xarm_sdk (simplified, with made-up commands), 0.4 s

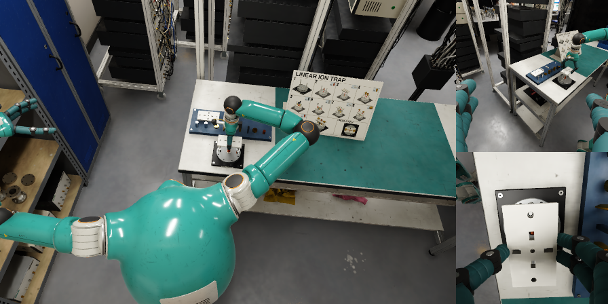R 376 -333 122, 0 -1 -100, 92 -39 0, 53, tips 0 -35 146, 12 35 147, -12 35 147. L 419 318 450, 35 -87 -34, -92 -38 2, 126, tips 0 75 145, 12 -74 147, -12 -74 147. Base. Camera -393 -2 1272, 51 -22 -83, -32 -95 5
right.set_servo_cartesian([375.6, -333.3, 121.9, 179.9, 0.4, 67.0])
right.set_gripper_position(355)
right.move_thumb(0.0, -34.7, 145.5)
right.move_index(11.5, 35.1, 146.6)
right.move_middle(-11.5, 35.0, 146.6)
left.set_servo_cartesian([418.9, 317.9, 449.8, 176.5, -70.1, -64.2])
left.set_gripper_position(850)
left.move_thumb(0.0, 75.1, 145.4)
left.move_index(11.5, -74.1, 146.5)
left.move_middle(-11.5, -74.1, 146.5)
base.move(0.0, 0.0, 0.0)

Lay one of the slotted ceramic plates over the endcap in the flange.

right.set_servo_cartesian([375.6, -333.4, 110.0, 179.8, 0.4, 67.0])
right.set_gripper_position(256)
right.move_thumb(0.0, -18.3, 142.3)
right.move_index(11.5, 22.1, 144.6)
right.move_middle(-11.5, 22.0, 144.6)
base.move(-0.1, 0.0, 0.0)
